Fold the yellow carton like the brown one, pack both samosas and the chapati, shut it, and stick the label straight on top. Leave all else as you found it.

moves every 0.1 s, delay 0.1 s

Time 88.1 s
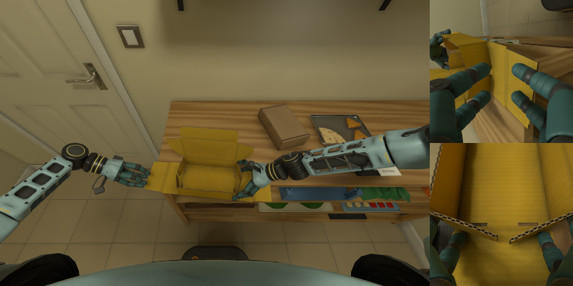C555 R523651314429570507510500600112t519428628i519576625m481553634r481446634e605554288 L436644315579561491440579507020t518518631i519482631m481481631r481519631e386587248 E500554

L543511513t500497500m500504500r500496500
L545514508
L540512504t500497499i500505498m500503499r500496499
L534508501t500500501i500501500m500501500r500499500
L528504499t500498499i500505499m500504499r500496499e507506505
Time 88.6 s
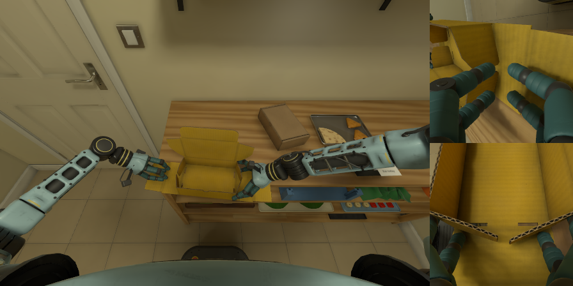C555 R522651313429570507510500600112t519428628i519576625m481553634r481446634e604553288 L454649320574567493433574506010t518513630i519487630m481485630r481514630e392593253 E500554

L524502498t500494498i500509497m500509497r500491497
L522501498t500501500i500498501m500500501r500501501
L521500498
L517501498i500489504m500490505
L509498498i500488504m500490504
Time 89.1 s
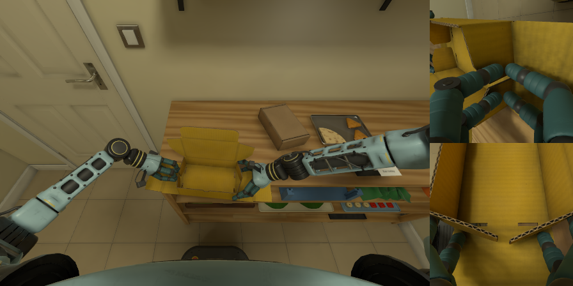C555 R523651313429570507510500600112t519428627i519576625m481553634r481446634e605553288 L464649319574567494433574506004t518513631i519493628m481493628r481512631e395595254 E500554

L495488498i500487504m500488504
L484475498i500485505m500486505
L478458497i500486504m500486504
L475447495i500493502m500494502
L466448493i500503499m500502499
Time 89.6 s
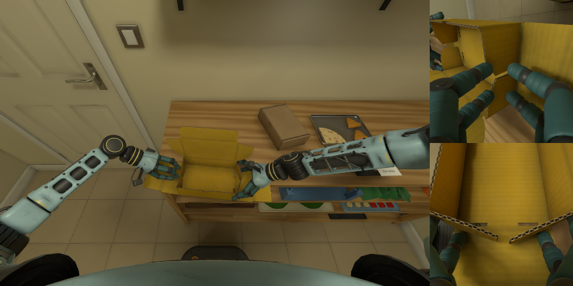C555 R522651313429570507509500600112t519428628i519576625m481553634r481446634e604553288 L459640318574567494433574506018t518514631i519480633m481481633r481514631e388589252 E500554

L455456491i500506499m500505499
L444469490i500506499
L438482488t500503500i500501499m500500499r500503500
L438499486499501495500
L443516484498502491500t500505500i500495499m500495499r500506500e493487486
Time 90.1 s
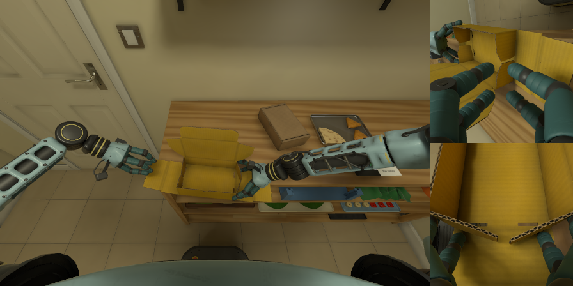C555 R523651314429570507510500600112t519428628i519576625m481553634r481446634e605553288 L439625314574567494433574506015t518516631i519485631m481484631r481515631e378575244 E500554

L460535482498503485500t500505500i500494500m500495500r500506500e504511493
L479550482498503481500t500505500i500494500m500495500r500506500
L497555483498503481500t500505500i500494500m500495500r500506500
L506550485498503484500m500496500
L508534490499502490500
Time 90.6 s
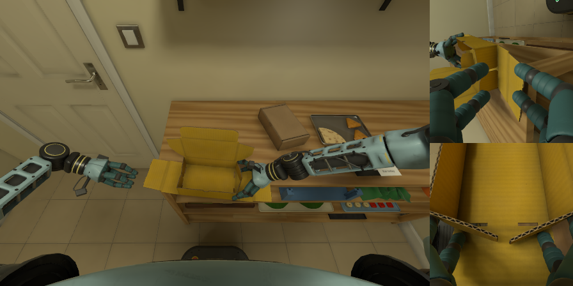C555 R523651313429570507510500600112t519428628i519576625m481553634r481446634e605554288 L427641307587548490453588506030t518523631i519477631m481477631r481523631e384586244 E500554

hold
hold
hold
hold
L492513500500495499500
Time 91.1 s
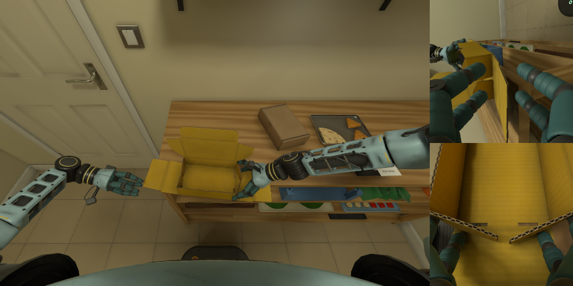C555 R523651314429570507510500600112t519428628i519576625m481553634r481446634e605554288 L429647305590542488458591506033t518524631i519475631m481476631r481525631e387589244 E500554

L486525499500490497500
L489535497500486496500
L498536496500487496500
L510525496
L518507497
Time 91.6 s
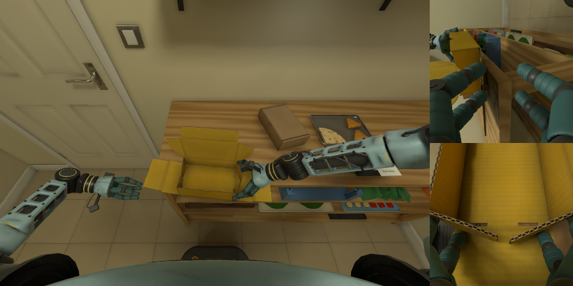C555 R523651314429570507510500600112t519428628i519576625m481553634r481446634e605554288 L427658305593538501462593500033t518524631i519475631m481475631r481525631e391595243 E500554

L519486500500504502500
L515471502500510505500e486484501
L514463503500514506500e484480507
L516462503500515506500i500502500m500502500r500498500
L521465507500512506500i500501500m500501500r500499500
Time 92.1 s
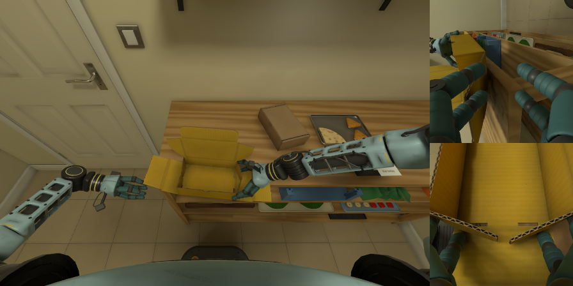C555 R523651314429570507510500600112t519428628i519576625m481553634r481446634e605554288 L434650305590542492458591504033t518524631i519475631m481476631r481525631e387590243 E500554

L525469512501507507500r500498500
L529474517501503508500t500496499i500506498m500506498r500494498
L531478519502501508500t500499500i500501500m500501500r500499500
L534482520501498508500t500497500i500506499m500505499r500494499
L535486519501496508500t500495499i500508498m500507498r500492498
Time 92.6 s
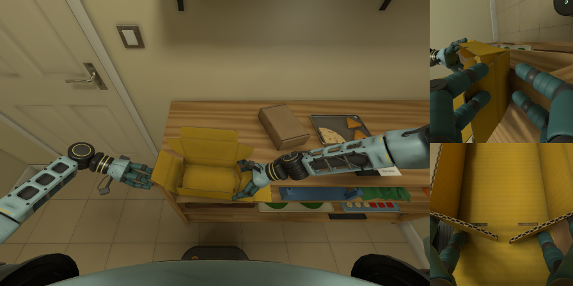C555 R523651314429570507510500600112t519428628i519576625m481553634r481446634e605553288 L446638311584553485448585509028t518522631i519479630m481480630r481521631e386588248 E500554

L535490516501493508500t500500501i500499501m500497501r500501501
L534494512502493507500t500502501m500494502r500504501
L530498507m500491503
L525503503501497502500t500498500i500499500m500497501r500501500
L521506500t500495499i500506499m500505499r500494499
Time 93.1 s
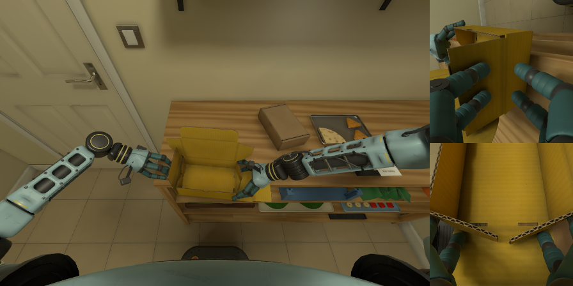C555 R522651314429570507510500600112t519428628i519576625m481553634r481446634e605553288 L460635317579561492439579506027t518522631i519479631m481479631r481521631e389590251 E500554

L518508498t500492498i500511497m500511497r500488497
L513506498t500491497i500515495m500515495r500484495
Lt500492497i500512496m500513496r500487495
Lt500503501i500493503m500494503r500506502
Lt500506503i500487506m500488506
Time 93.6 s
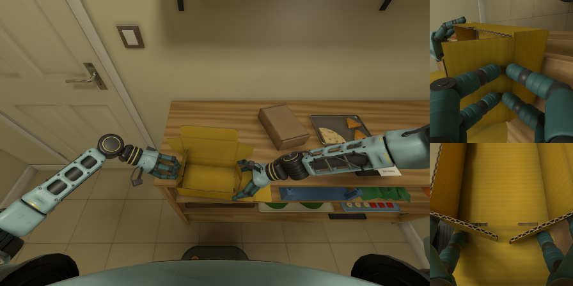C555 R523651314429570507510500600112t519428628i519576625m481553634r481446634e605553288 L466637316579561493439579506000t518511628i519494626m481493626r481507627e391592252 E500554

Li500483506m500485506
Li500483506m500484505r500505502
Li500484504m500485504
Lm500488503
Li500490502
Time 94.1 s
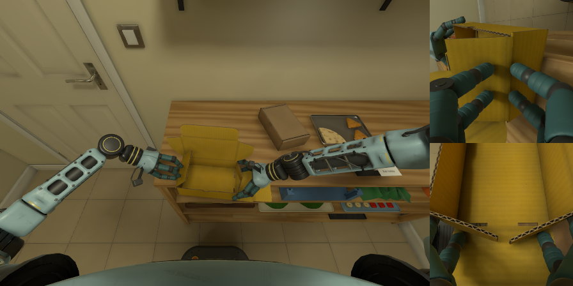C555 R523651313429570507510500600112t519428628i519576625m481553634r481446634e605553288 L466637316579561493439579506020t518517631i519481632m481480632r481517631e391592252 E500554

Lm500495501
Li500496501m500497500
Lt500502500r500502500
L502503499500500506500m500499500
L504505499501500513500t500501500i500499500m500503499r500501500
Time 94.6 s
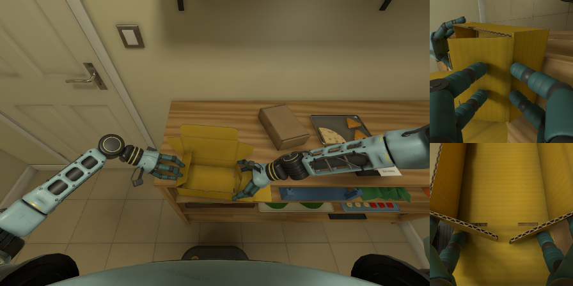C555 R523651313429570507510500600112t519428628i519576625m481553634r481446634e605553288 L466637316579562493439579506026t518518631i519476632m481475633r481518631e391592252 E500554

L505507499502500519500m500506499
L505508499502500522500i500502500
L503507499502500518500i500504500m500506499
Li500505499m500507498
Li500506499m500508498
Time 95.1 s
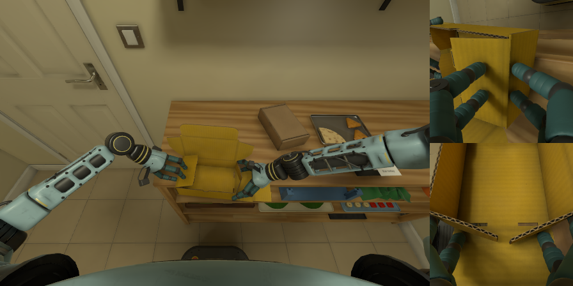C555 R522651314429570507509500600112t519428628i519576625m481553634r481446634e604554288 L467640316561579495421561507027t518519631i519476633m481477632r481519631e391590256 E500554

L498502500m500508498
Li500507498m500507498
Li500507498
Rt500511505i500482508m500502500r500498500 Li500507498m500506498
R497505499t500510504i500484507m500504499r500496499
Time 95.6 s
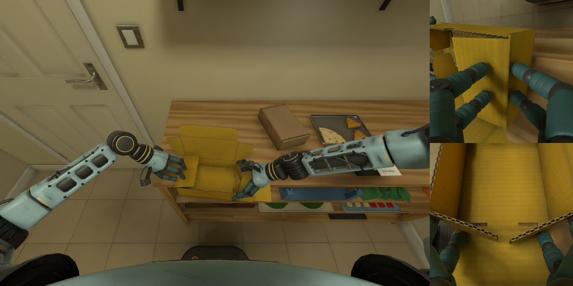C555 R522651314429570507509500600112t519428628i519576625m481553634r481446634e604554288 L467640316560580495420560508023t518519631i519480631m481482631r481519631e391590257 E500554

R497504499t500509504i500486507m500505499r500494499
R497501500t500508503i500486506m500506498r500493498 Li500506499m500504500
R497499500t500505502i500491504m500504499r500498499 Lm500503500
R497497501t500501500i500498501m500498500r500503500 Li500505499m500502500
R497497501t500498499i500502499m500498502r500503502 Lm500501500
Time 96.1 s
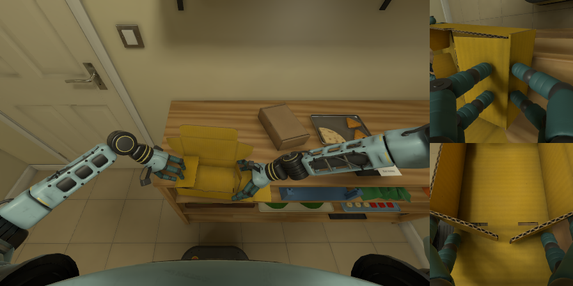C555 R522651313429570507510500600112t518428627i519577625m481557633r481442633e604553287 L467640316559580495420560508020t518519631i519483631m481484630r481519631e391590256 E500554

Rt500496497i500504497m500501501r500499501 Li500503499
Rt500492495i500507495m500512496r500489497 Lm500500501
Rt500486491i500512491m500523489r500477489 Li500502499m500499500
Rt500487491i500509494m500521489r500479489 Lm500499500
Rt500493495i500504498m500515491r500485491
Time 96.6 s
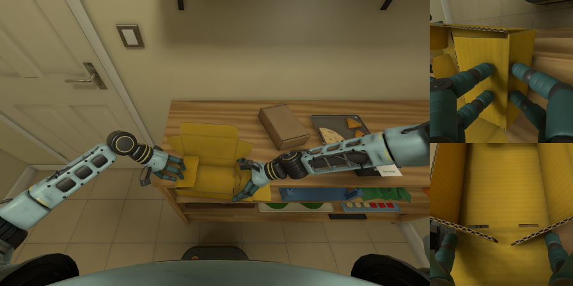C555 R522650313430571507509500600112t518416620i519587618m481571628r481429628e604552288 L467640316559580495420560508020t518519631i519483630m481483631r481519631e391590255 E500554

Rt500502501i500498501m500508495r500492495 Li500501500m500499501
R500499499t500503502i500494504m500504497r500496497 Lm500498501
Ri500494503 Li500500501
hold
R500500499i500500499m500501499 Lm500498501
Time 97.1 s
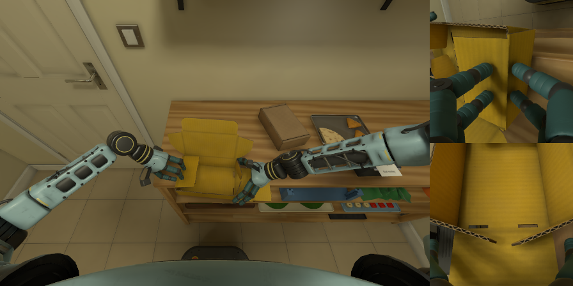C555 R522650313430571507510500600112t518417620i519585619m481582621r481418621e604552288 L467640316559580495420560508020t518519631i519483631m481482631r481519631e391590255 E500554

Rt500502501i500497502m500496502r500505503 Li500499500m500498500
Rt500503502i500496503m500494504r500507504 Lm500499500
Rt500503502i500495503m500494504
Ri500496503m500497502r500503502 Li500498501
Rt500501500i500497502r500500501
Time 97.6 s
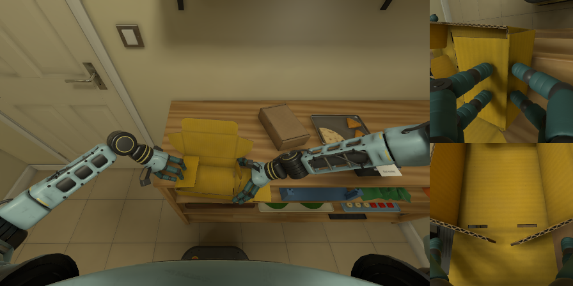C555 R522650313430571507510500600112t518418621i519583620m481577624r481424624e604552288 L467640316559580495420560508020t518519631i519483630m481481631r481519631e391590255 E500554

Rm500501499r500498499
Ri500498501m500502499 Li500498501
Rt501500500m500502498 L500501499500500501500t500498500i500499501m500502500r500498500
Ri500499501m500502499r500498499 L501502499500500506500t500496499i500504499m500506498r500494498
L501504499501500513500t500493497i500510497m500511496r500489496
Rt499500500 L502505499502499519500t500494498r500491497
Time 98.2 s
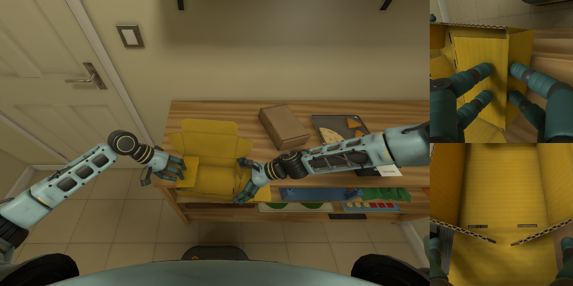C555 R522650313430571507510500600112t519418621i519584620m481579623r481421623e604552288 L467641316554584495417555508017t518516630i519483631m481483630r481516630e392590257 E500554

L502505499502499522500t500496499i500507498m500507498r500494498
L503505499502500524500t500500501i500502499m500501500r500499500
Rm500503498r500497498 L504507499502500524500t500502501i500498501m500498501r500502501
Ri500498501 L505508499502500524500t500504501i500496501m500496501r500504501
Rm500503498r500497498 L505510499502500524500t500501500i500499501m500499501r500501501
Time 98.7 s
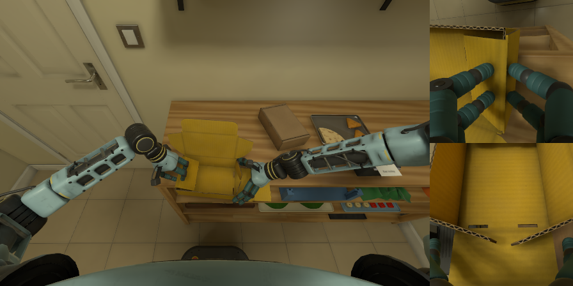C555 R522650314430571507510500600112t518418621i519584620m481581622r481419622e604552288 L468642316524597498403524509017t518516631i519483630m481484630r481516630e398592266 E500554

Ri500497501 L504511499502500522500t500502500i500498501m500497501r500502500
L503514499502500519500t500502499i500497500m500497500r500502499
L502517498501500513500t500502500m500497500r500502499
L500520498i500501500m500499500
L498517498t500492498i500514496m500513497r500487497
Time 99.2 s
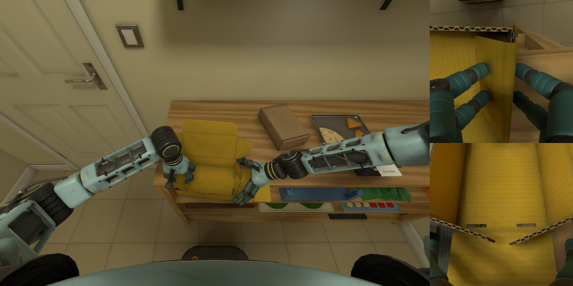C555 R522650313430571507510500600112t518418621i519582621m481582621r481418621e604552288 L469648316501600500400501509025t518520631i519479631m481479631r481520630e406594272 E500554

L495511499t500483494i500526490m500525490r500476491
L494505499t500479491i500530485m500531485r500469485
Rt501500500 L494503499i500525487m500525487
L495502499i500520489m500521489r500476487
Rt501500500i500501500 L495501499t500486494i500520490m500520490r500477488
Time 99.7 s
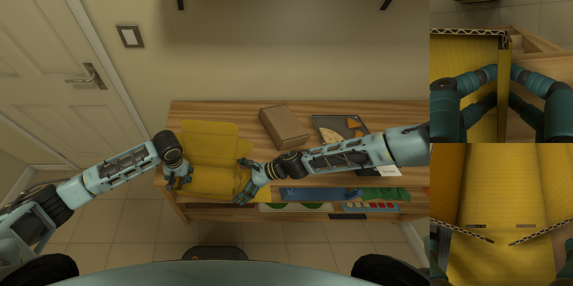C555 R522650313430571507510500600112t519417621i519581621m481582621r481418621e604552288 L467651316500600500400500509003t518511628i519491628m481491628r481510628e405595271 E500554

hold
Lm500521489
L498501499
L498501499
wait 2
R496500498
R494500497500501500500t500506504i500496503m500495504r500504503
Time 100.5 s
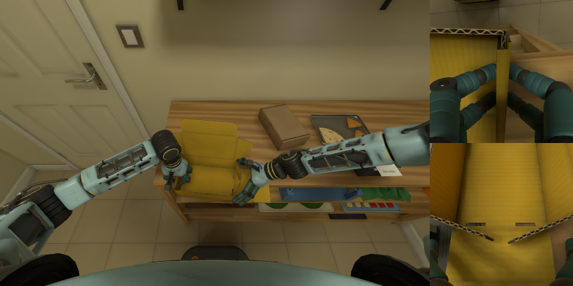C555 R521650313430571507510500600112t519417621i519583621m481582621r481418621e603552288 L466650316500600500400500509003t518510628i519491628m481490628r481509628e404594271 E500554

R494500497 L498504499
Rt499500500i500501499m500496503 L499507499
Rt500504502i500497501m500494503r500507503 L499510498
Rt500511506i500484508m500482507r500518508 L499511498
Rt500520508i500471512m500469509r500531509 L499513498i500522488m500522488r500477487
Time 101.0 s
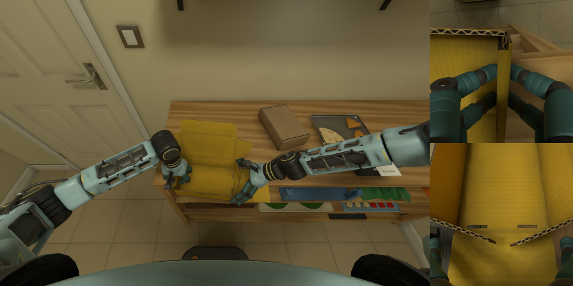C555 R520650313429571507510500599112t518420622i519583620m481575625r481424625e603553289 L466651317500600501400500509003t518510628i519491628m481490628r481509628e404594271 E500554

Rt500521508i500467513m500467508r500533508 L499514499
R497501500t500515506i500474510m500479505r500522505
Rt501513506i500479508m500493502r500507502
Rt501509505i500485506m500510499r500493500
Rt501507504i500489505m500517497r500487499
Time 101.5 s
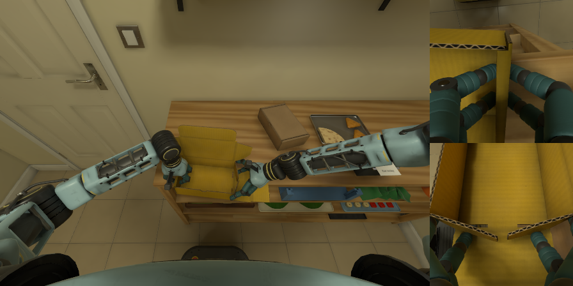C555 R520650314429570508511500599112t518428627i519576625m481545635r481455635e603553289 L466651317500600501400500509003t518510628i519491628m481490628r481509628e404595272 E500554

Rt500505503i500491505m500513498r500486498
Rt500504502i500493504m500510498r500488497
Rt500503501i500493503m500507498r500490497
Ri499494503m500506498r500492497
Rt500502501i500495503m500505498r500494498
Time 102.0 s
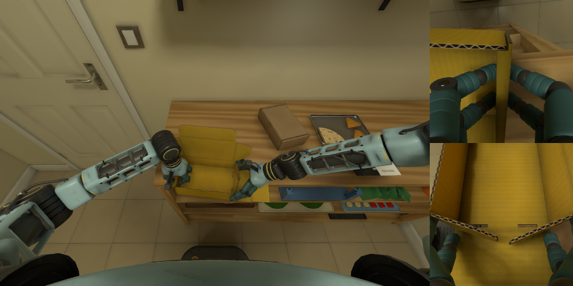C555 R520650314429570507510500599112t518427627i519578624m481562632r481438632e603553289 L466651317500600501400500509003t518510628i519491628m481490628r481509628e404595272 E500554

R499500501m500504499
hold
hold
hold
R499500501
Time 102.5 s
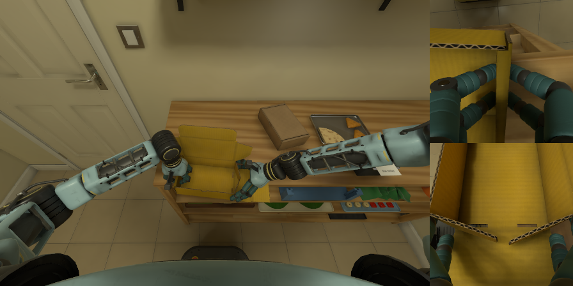C555 R521650314429571508511500599112t518426626i519577624m481567630r481433630e603553289 L466651317500600501400500509003t518510628i519491628m481490628r481509628e405595272 E500554

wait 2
R499501501500500500500
hold
Rt500501501i500498501 Lt500485493i500524486m500524486r500476486
Rt500501500i500501500 L499514498
Rt500498498i500502498m500502498r500498499 L499515498i500524485m500525485r500475485
Rt500496497i500504497m500505497r500495498 L499516499
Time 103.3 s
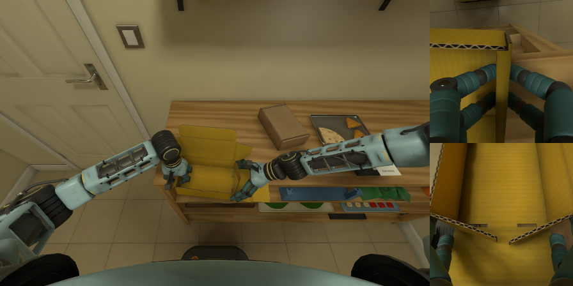C555 R521650314429570508511500599112t518425626i519579624m481567630r481433630e604553289 L466651317500600501400500509003t518510628i519491628m481490628r481509628e405595272 E500554

Rt500490494i500509494m500514491r500485491
R499500501t500493496i500509494r500486491 L499516499r500475486
Rt500497498i500508494r500490493
Rt500501500i500505496r500496497
hold
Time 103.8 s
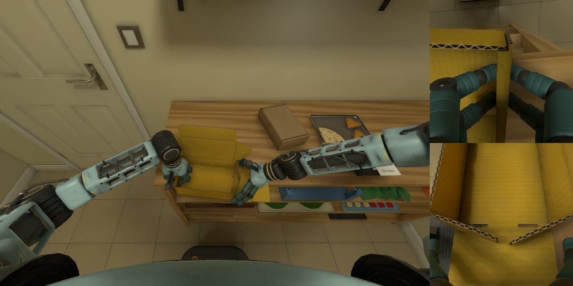C555 R521650314429570508511500599112t518419621i519587618m481581621r481418621e604553289 L466651317500600501400500509003t518510628i519491627m481491628r481509628e405595272 E500554

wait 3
Ri500502498
R499501503
R499501504
Ri500502498
hold
hold
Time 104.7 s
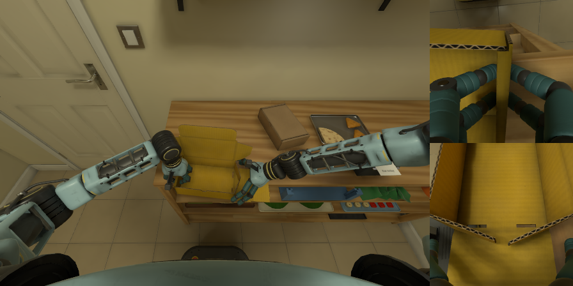C555 R521650314429570508511500599112t518419621i519586619m481581621r481418621e603553289 L466651317500600501400500509003t518510628i519491627m481491628r481509628e405595272 E500554

R507500500t500498499i500505497m500502499r500498499 L499507498
R516499499t500497498i500506495m500503498r500497498 L499500498
R521499501500498499500i500503498 L499499498
R520498504500496499500i500496502 L500499498499499500500
R515499506500495500500i500495503 L502500497500494500500
R510500509500494500500 L504500496500489500500
